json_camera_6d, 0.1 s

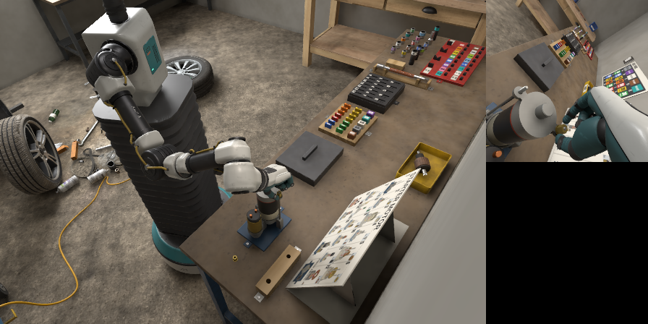R 107 90 953, 35 66 67, 56 -72 42, 9, tips 15 30 124, 15 64 126, 6 43 74, -10 40 66, -21 39 59. Base. Camera 970, -10 -67 -73
{"arm": {"position": [0.107, 0.090, 0.953], "rotation": [-0.753, -0.225, 0.619, 0.558, -0.717, 0.418], "gripper": 0.009, "thumb": [0.015, 0.030, 0.124], "index": [0.015, 0.064, 0.126], "middle": [0.006, 0.043, 0.074], "ring": [-0.010, 0.040, 0.066], "little": [-0.021, 0.039, 0.059]}, "base": [0.000, 0.000, 0.000]}

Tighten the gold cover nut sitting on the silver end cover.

{"arm": {"position": [0.106, 0.090, 0.953], "rotation": [-0.830, -0.055, 0.554, 0.385, -0.777, 0.499], "gripper": 0.009, "thumb": [0.015, 0.030, 0.124], "index": [0.015, 0.064, 0.125], "middle": [0.006, 0.043, 0.074], "ring": [-0.010, 0.040, 0.066], "little": [-0.021, 0.039, 0.059]}, "base": [0.000, 0.000, 0.000]}
